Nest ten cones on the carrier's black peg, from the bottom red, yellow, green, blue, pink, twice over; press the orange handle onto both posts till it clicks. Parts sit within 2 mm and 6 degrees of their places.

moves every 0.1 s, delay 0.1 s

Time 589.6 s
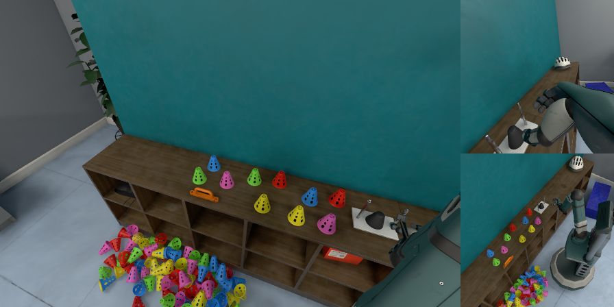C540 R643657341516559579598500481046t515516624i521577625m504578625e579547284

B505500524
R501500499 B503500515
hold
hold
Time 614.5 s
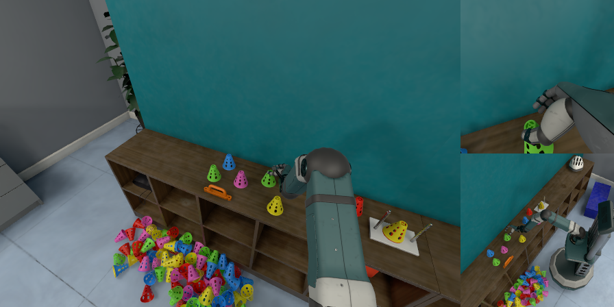C540 R555683434452556567581500559046t515516625i521577626m504577626e553582333

R497519505
R498517503i500494500m500494500
R500510501t500506500i500494500m500494500
Rt500501500i500494500m500499500
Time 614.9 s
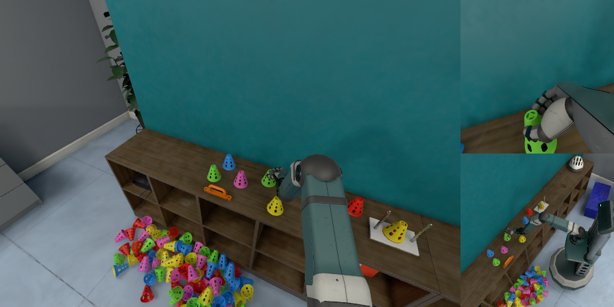C540 R553691437451556567580499559035t515522625i521572626m504572626e552590336

Ri500494500m500499499
R500501500499500500500t500503499i500499500m500497499
Rt500508498i500497499m500496499
Rt500511498i500496499m500495499
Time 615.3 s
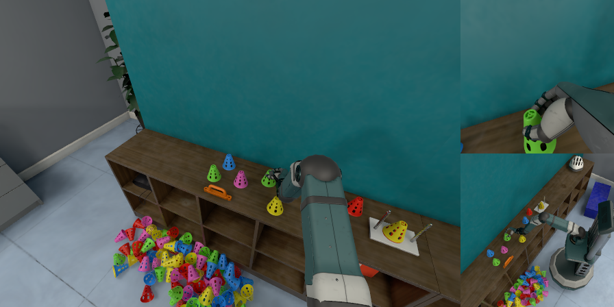C540 R553692437451556567580500559032t516522625i521568626m504571626e552590337

Ri500495499
Rt499509498
R500498500
R500487500
R500472500
R502459498
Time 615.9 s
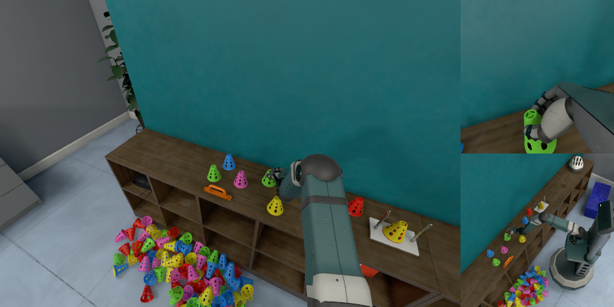C540 R553690436451556567580500559030t515524624i522567626m504571626e552588336

R506452496500501500500
R515452491500502500500
R524458484500504500500
R532469478500506500500
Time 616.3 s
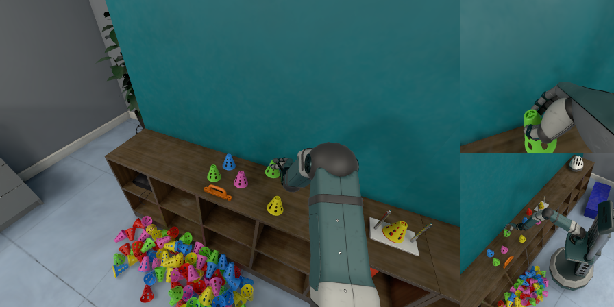C540 R557670434452556568582499558029t515524624i522567626m504570626e553574328

R539480474500507500500
R543488472500508500500
R544493471500508500500
R544495471500509500500
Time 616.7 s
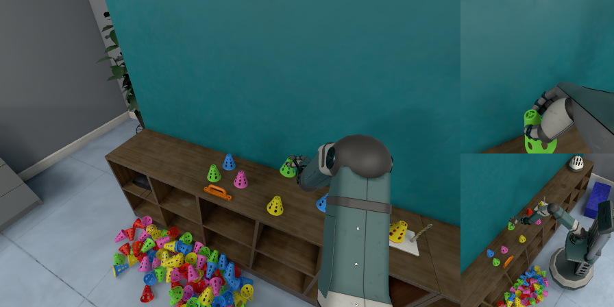C540 R573660424460556573587499549029t515525624i522567626m504570626e558563319

R545496471500509500500
R546495471500509500500
R546495470500510500500
R545495470500510500500t501507499
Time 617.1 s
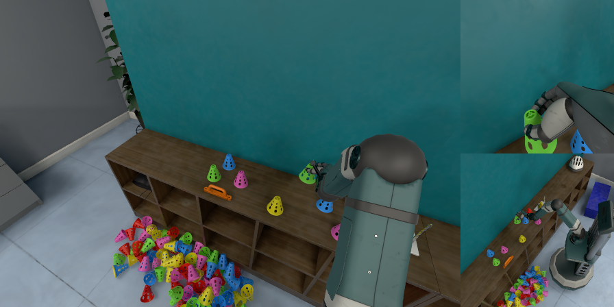C540 R592658411470556577593499537029t515525624i522567626m504570626e565559312

R545495470499510500500
R546495470499510500500
R546495470500510500500
R546495470500510499500
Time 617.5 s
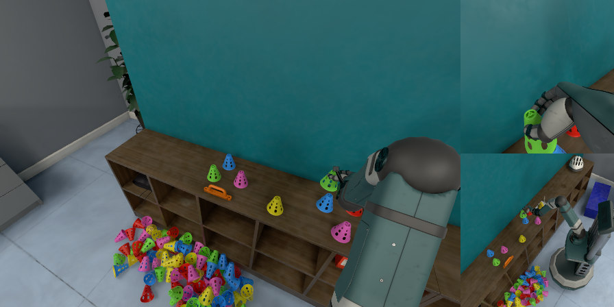C540 R612656398481556581597500523029t516525624i522566626m504570626e571555306

R546495470500510499500
R546495470500510500500
R546495470500510500500
R546495470500510500500
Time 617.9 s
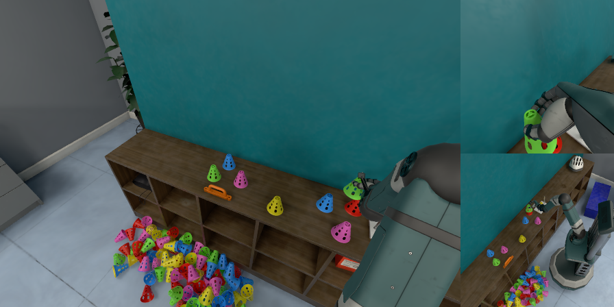C540 R631654386493556583600500508029t516525624i522566626m504570626e576554299

R546496470500510500500
R546497470500510500500
R546498469500510500500
R545499469500510500500
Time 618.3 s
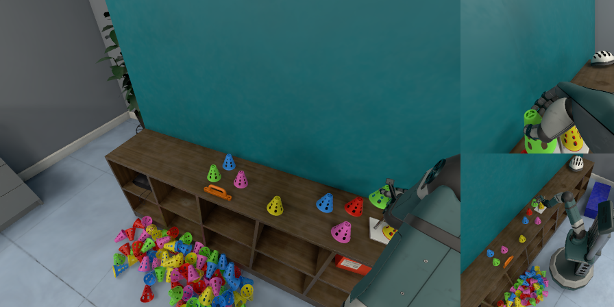C540 R651652373506556583600500493029t516525624i522566626m504570626e582554294

R543500471500509500500
R535501476499507500500
R525501482499505500500
R514500490500503499500i499495499
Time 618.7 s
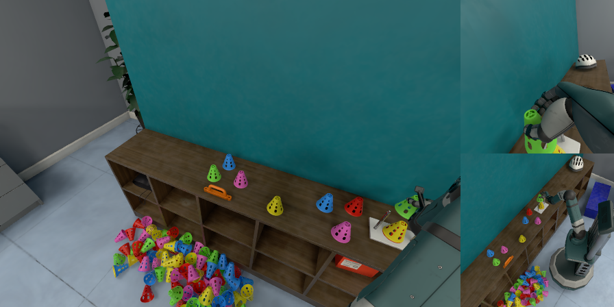C540 R668652362516556581598500481029t516525624i522566626m504570626e588556290

R506500496
R502500498
hold
hold
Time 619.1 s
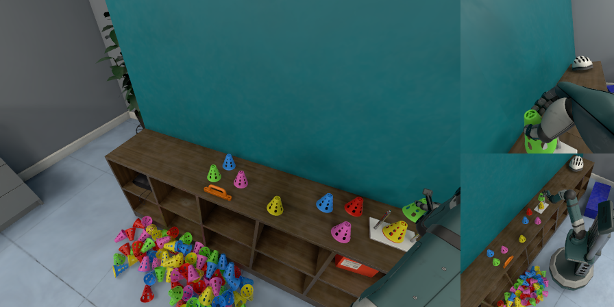C540 R672652359518556581598499479029t516524624i521566626m504570626e590556290

hold
R499513500
R498528499
R498541499
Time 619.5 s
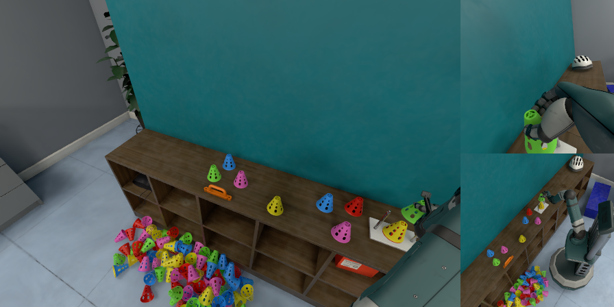C540 R672654359518556581598499479029t516524625i521566626m504570626e591557290

R497546499501500500500
R498546500
R499541500
R500532499
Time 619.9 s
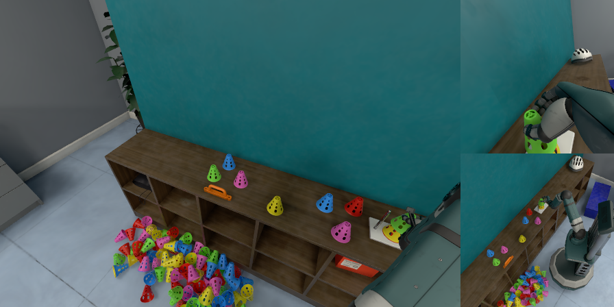C540 R671675359518555581598500479029t516524625i521566626m504570626e599569296

R500522499
R500515499
R500510499
R500507500
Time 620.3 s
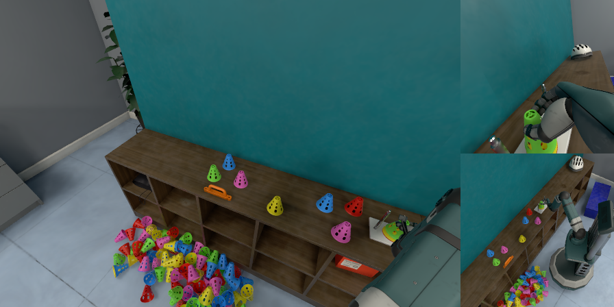C540 R671684359518555581598500479029t516524625i521566626m504570626e604577300

R500505500
R500503500
hold
hold
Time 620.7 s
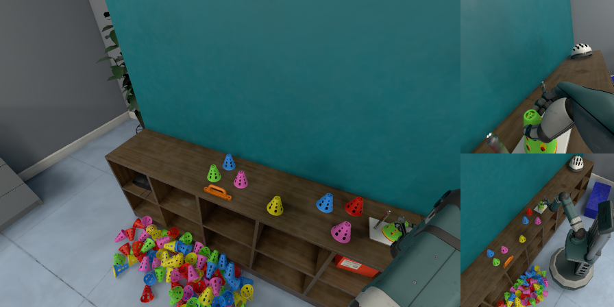C540 R671686359518555581598499478030t516523625i521566626m504570626e605579300

Rt499507499i500497499m500498500
Rt500502500i500499500m500499500
Rt500499500i500501500m500501500
Rt500497500i500503500m500503500
Rt500495500i500505500m500505500
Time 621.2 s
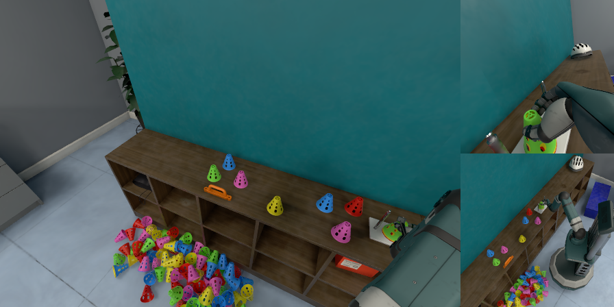C540 R671686359518555581598500478032t516522625i521567626m504571626e605579300

Rt500496499i500507499m500505499
Rt500499499m500502499
Ri500503500
Rt499501500m500499500
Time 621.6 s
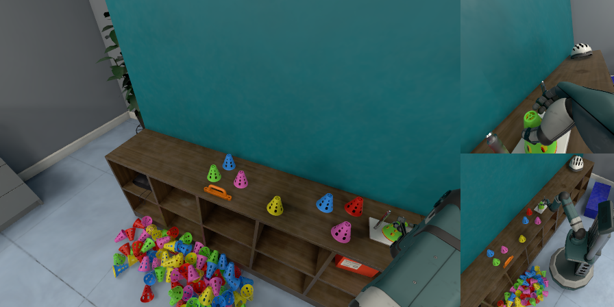C540 R671686359518555581598500478042t516518624i521574625m504576625e605579300

hold
Ri500499500
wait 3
R500486497
R498471495
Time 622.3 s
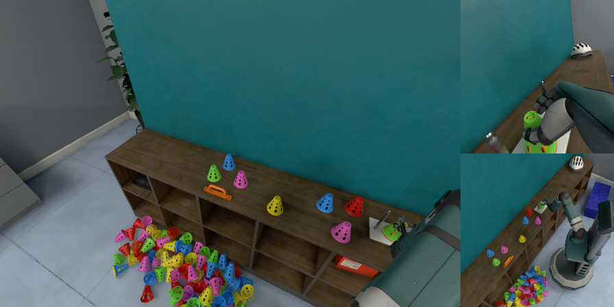C540 R671685359518555581598500478041t515519624i521574625m504575625e605579300

R493459496
R487456500500499500500t500497500i500503500m500503500
R474465511500496500500
R462480522500493500500t500498500
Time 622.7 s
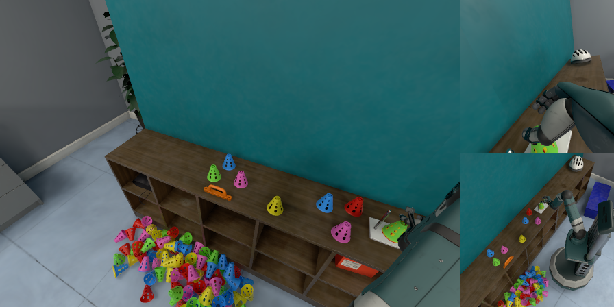C540 R667668358518555582598499479043t515518624i521576626m504576625e597566295

R456493529501491500500
R454500531501490500500
R453502532501490500500
R453503532501490500500
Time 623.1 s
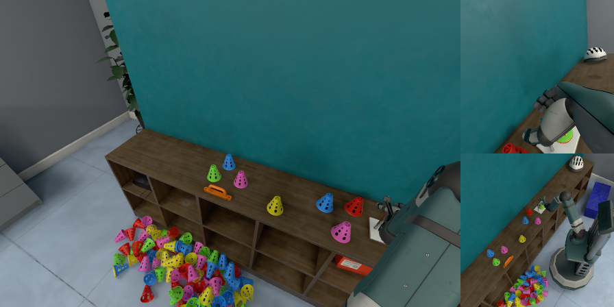C540 R648665370506554584600499493046t515517624i521577626m504578625e589560298

R454503532501489500500
R454502532501489500500
R453502532501489500500
R453502532501489500500
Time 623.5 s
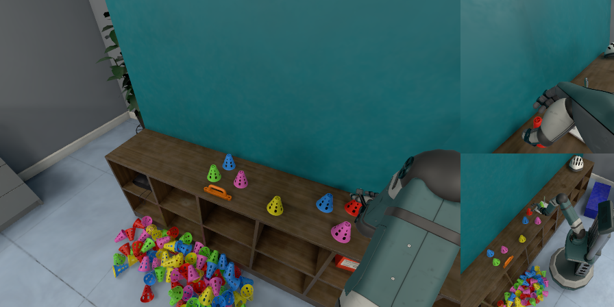C540 R628666383494553584600499508046t515517624i521577626m504578625e582561305

R453502532500489501500
R453502532500489501500
R453502532501490500500
R453503531501490500500
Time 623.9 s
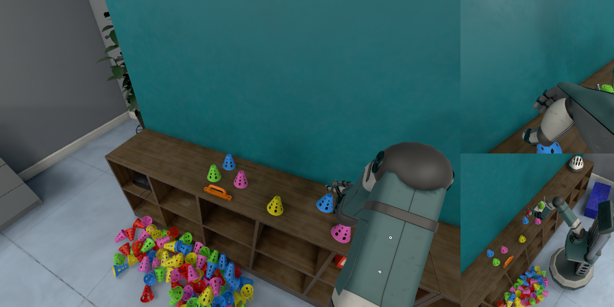C540 R608667396480553583597499523046t515517624i521577626m504578625e574562311

R453502531501490501500
R453501531501490501500
R453502531501490500500
R453503531501490500500
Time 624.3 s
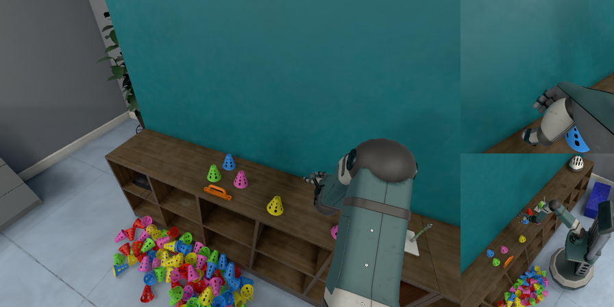C540 R588668410468552579593499538046t515517624i521577625m504578625e567565318

R454502531501491501500
R454502531500491501500
R453502531500491500500
R453502530501491500500
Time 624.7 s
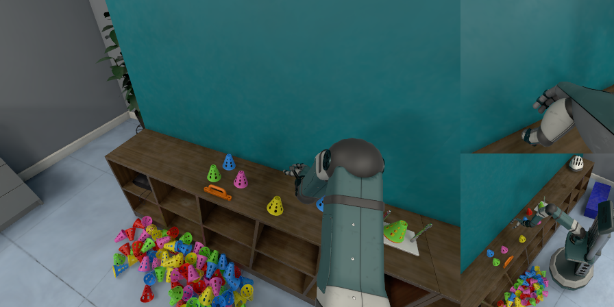C540 R570669422459551575587500548046t515517624i521577625m504578625e559569324

R454502530501492501500
R454502531501492501500
R454502531501492500500
R454502530500493500500
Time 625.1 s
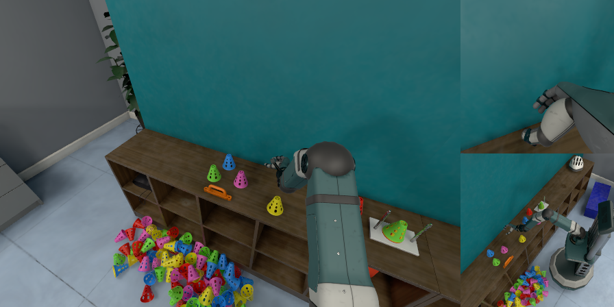C540 R550670435449550570581500559046t515517624i521577626m504578625e550575329

R454502530500493501500
R455502530501493501500
R455504530501493500500
R456506530501494500500
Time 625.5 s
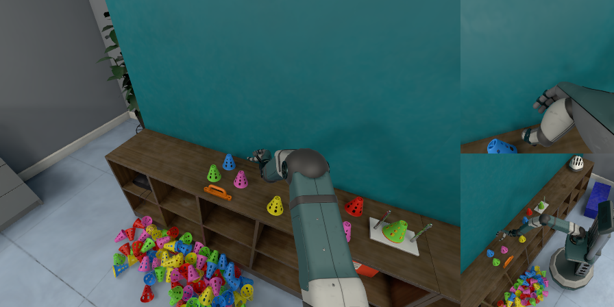C540 R530671448441549564574500567046t515517624i521577625m504578625e542583334

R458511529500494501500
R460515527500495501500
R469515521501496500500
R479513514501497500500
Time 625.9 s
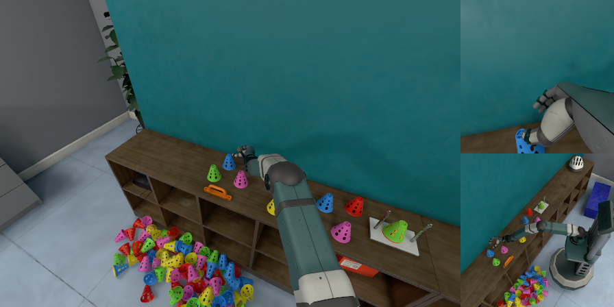C540 R509677462435549558567500574046t515517624i521577626m504578625e534598339

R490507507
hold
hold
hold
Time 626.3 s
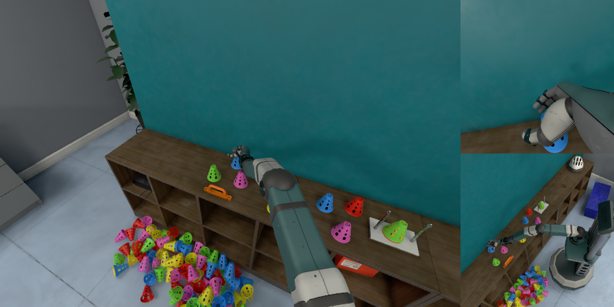C540 R505679464434549557565500576046t515517624i521577625m504578625e532605340

hold
hold
R500487500
R500472501
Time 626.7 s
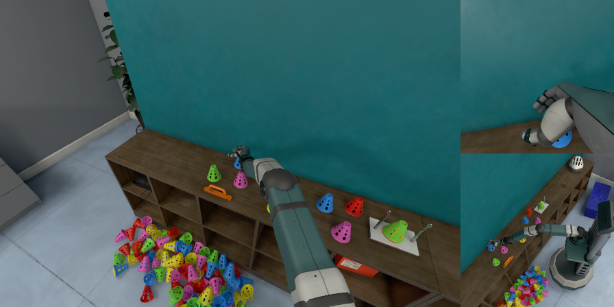C540 R505679464434549557566500575046t515517624i521577625m504578625e532605340

R500459500
R501453499
R506450495
R512453489499501499500
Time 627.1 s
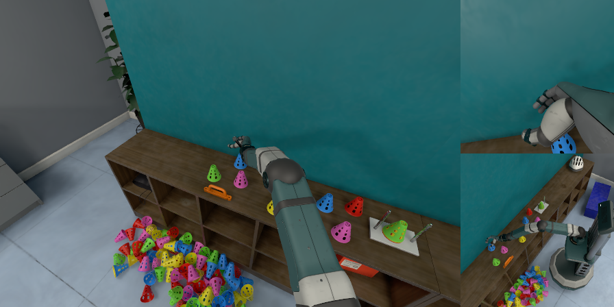C540 R506660464434548558566499575046t515517624i521577626m504578625e533594338

R522464479499502499500
R531478471498503499500
R536490467498504498500
R537497465498504498500
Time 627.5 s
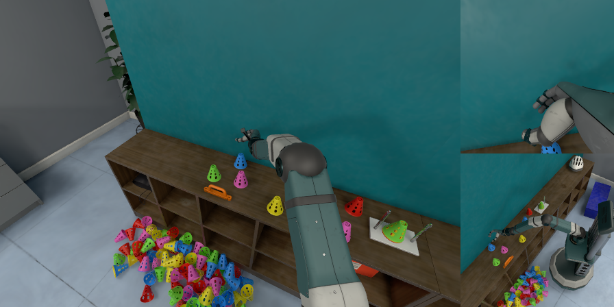C540 R517647454438550560569500572046t515517624i521577626m504578625e537576330

R538500465498505499500
R538501465498505499500
R539501465498505498500
R539500465498505498500
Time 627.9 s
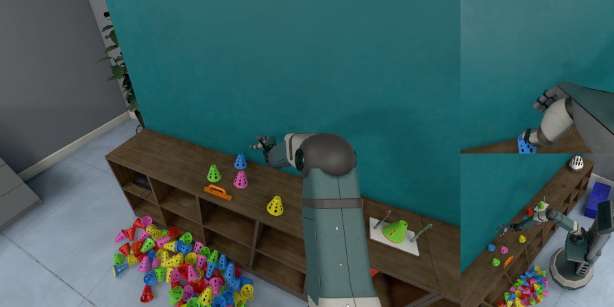C540 R533647439443553563574500567046t515517624i521577625m504578625e543564321

R539500465498506499500
R539501465498506499500
R539501465498506498500
R539501464498507498500
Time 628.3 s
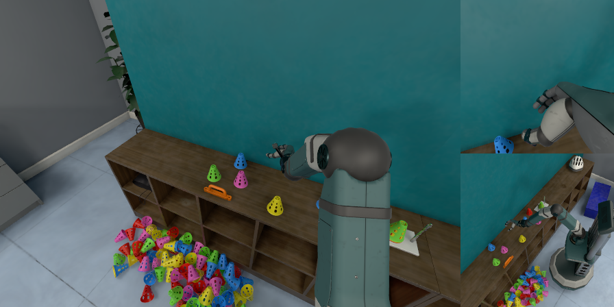C540 R548647426449555566579500561046t515517624i521577625m504578625e548556312

R539501465498507499500
R540501465497508499500
R540501465497508499500
R540500465498508499500
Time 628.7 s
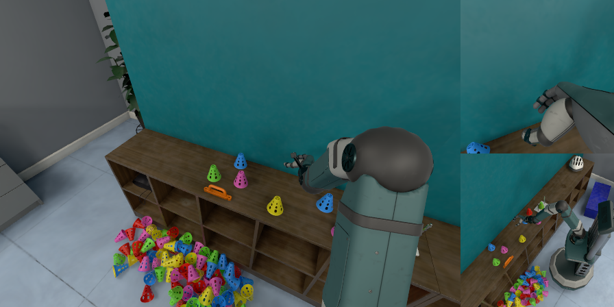C540 R567647408459559570586500551046t515517624i521577625m504578625e553550304

R539500465498508499500
R537501467498508499500
R530501474498507499500
R522501482499505499500
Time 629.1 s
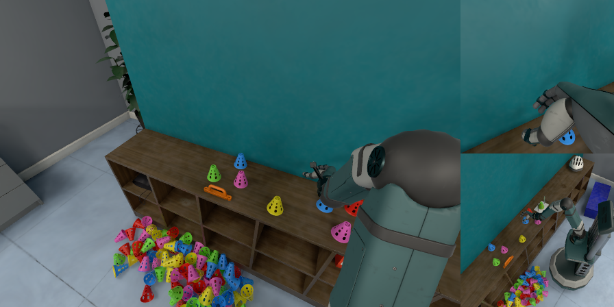C540 R581647395467560572591500542046t515517624i521577625m504578625e557545296

R513500490
R506500496499501500500
hold
hold
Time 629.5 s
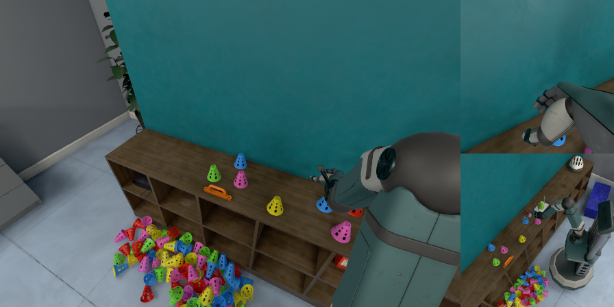C540 R587647390471562573593500537046t515517624i521577625m504578625e558544293

hold
R492504510501498500500
R482508521502496501500
R474512531503494501500
R470514536504493501500
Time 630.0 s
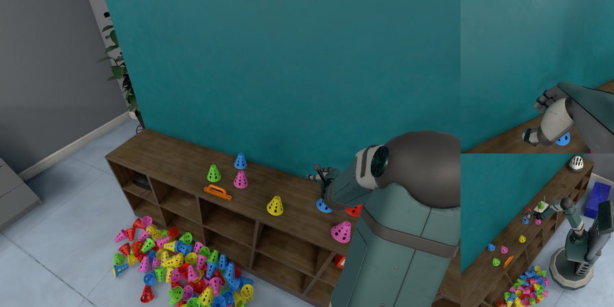C540 R584649395468561573592500540046t515517624i521577626m504578625e558546297

R467515538504493502500
R466515539504493502500
R466514539504494502500
R466514539504494503500
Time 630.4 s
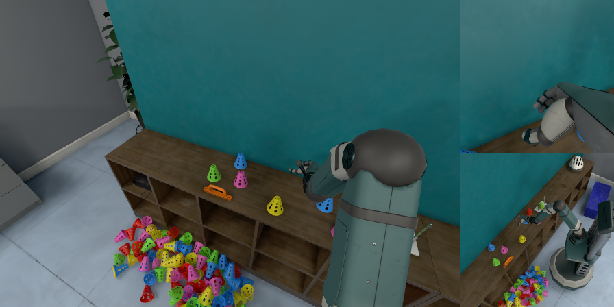C540 R570655411460556572587499549046t515517624i521577625m504578625e556554310

R465515539504494503500
R465515539504494502500
R466515539503495502500
R466515539503495503500
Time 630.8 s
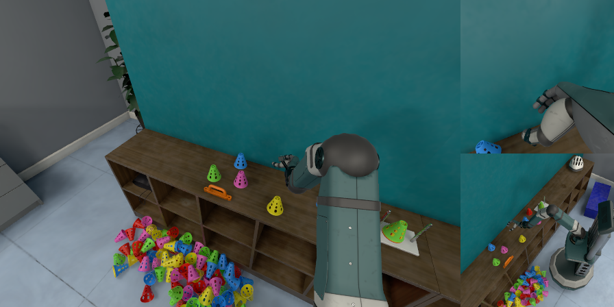C540 R557660426452551571583500556046t515517624i521577625m504578625e552565322

R466515539504495503500
R467515539504496502500
R467515539503496502500
R467517538503496502500
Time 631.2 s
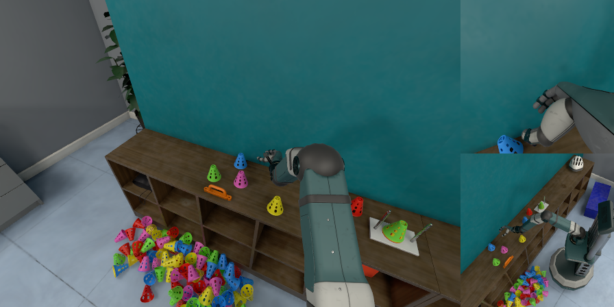C540 R540667445444546570578500563046t515517624i521577625m504578625e546579332

R469519537502496502500
R472520534502497502500
R478517527501497501500
R485513519
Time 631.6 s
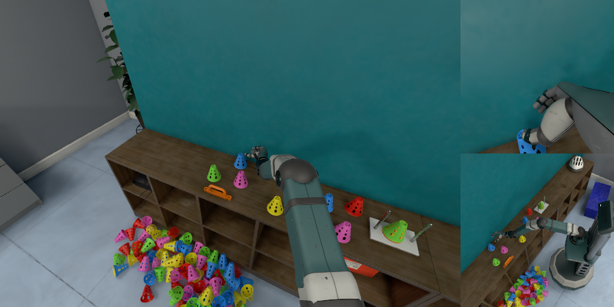C540 R526675461439542567574500567046t515517624i521577625m504578625e541598339

R493507510
hold
R501499500501500500500
hold
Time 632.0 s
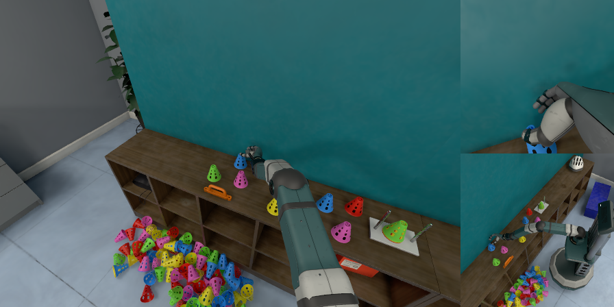C540 R522679466438542566573500569046t515517624i521577625m504578625e539606341

hold
hold
R495508507
R490517512499499500500
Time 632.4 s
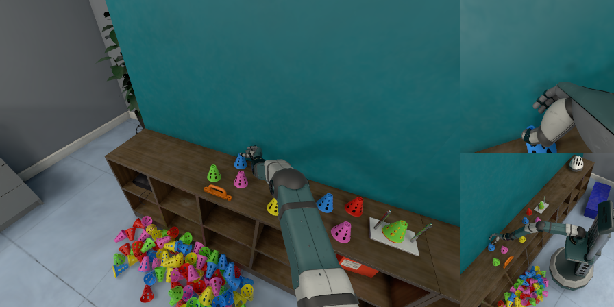C540 R522679466438541566573500569046t515517624i521577626m504578625e539606341

R490523511499499500500
R494520507500499500500t500506500i500495500m500495500
R497519504
R498517503i500495500m500495500
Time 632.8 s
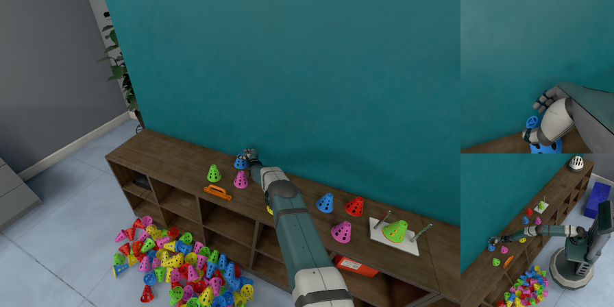C540 R518688471437542565572500570041t515519624i521575626m504575625e537619342

R500510501t500504500i500495500m500495500
R501503500t500504500i500495500m500495500
Rt500499500i500495500m501500500
Ri500494500m500501500
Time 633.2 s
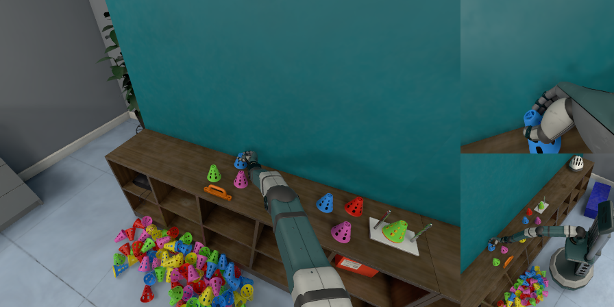C540 R517692471436542565572500570033t515522625i521569626m504572626e537624342

Ri500497500
Rt500506499i500498499m500497499
Rt500511498i500497499m500495499
Rm500496499
R500498500i500496499
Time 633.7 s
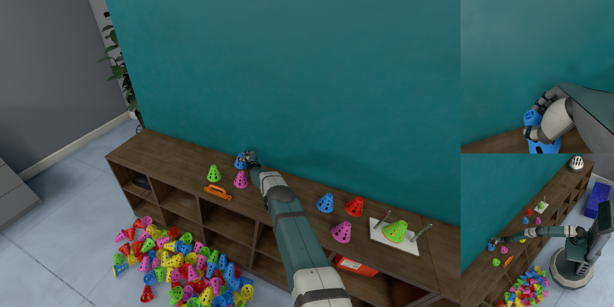C540 R517692471436542565572500570032t516522624i521567625m504571625e537625342

R500486500t500508499
R500472500t500507499
R502458498
R506451496500501500500
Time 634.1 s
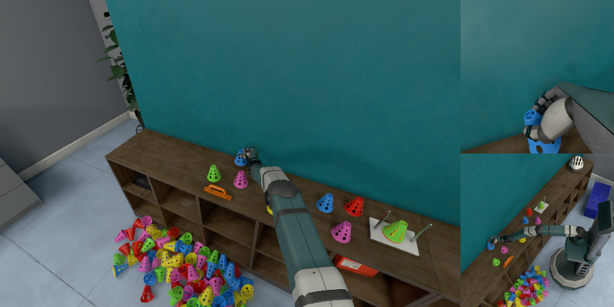C540 R518684471437542565572500570030t515523624i521566625m504571625e537618342

R515452489500502500500
R524459482499503500500
R532470476500504500500
R538481472500505500500
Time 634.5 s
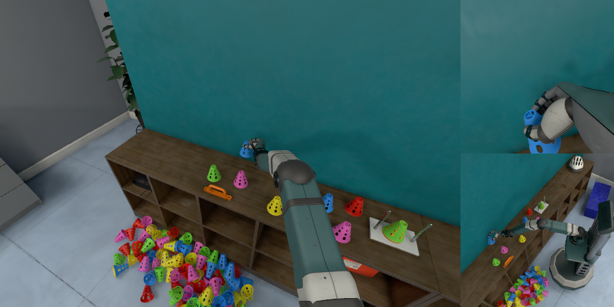C540 R526664465439542567574500567030t515524624i521566625m504571625e540596339

R541491469499506500500
R543495468499506500500
R543497468500506500500
R544497468500507500500
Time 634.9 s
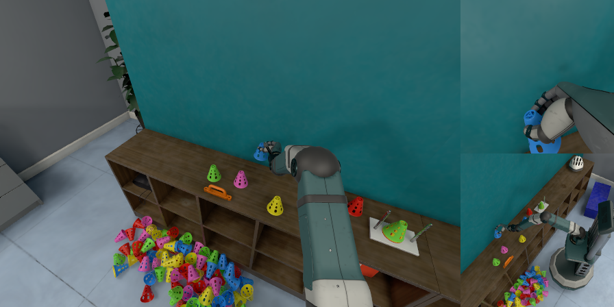C540 R544660452445542573580500560030t515524624i521566625m504571625e547581333

R544497468500507500500
R544497468500507500500
R544498469500508500500
R544498469500508500500
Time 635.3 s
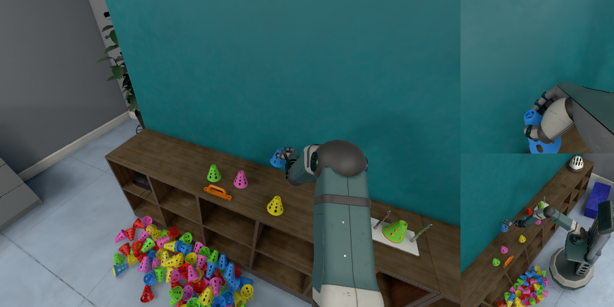C540 R561659439452542578585500552030t515524624i521566625m504571625e554572327

R544497468499508500500
R545497468499508500500
R545497468500509500500
R544497468500509500500
